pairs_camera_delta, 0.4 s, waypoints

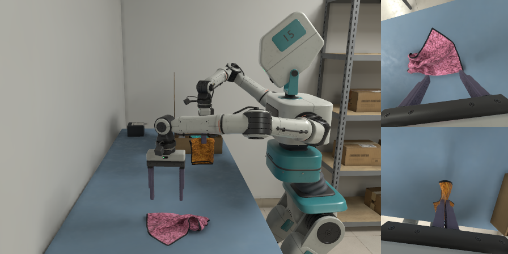R 64 66 1621, 0 97 23, -5 -23 97, 3. L -84 244 1190, 0 97 24, -100 -1 4, 91. Base. Camera 611, 0 -97 -24

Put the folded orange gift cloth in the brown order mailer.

R: position x=+8 y=-34 z=+146 rotation rx=+0.5 ry=+0.5 rz=+0.0 grip=-3 | L: rotation rx=-0.1 ry=+0.0 rz=+0.0 | base forward=+0 left=+0 turn_left=+0.0
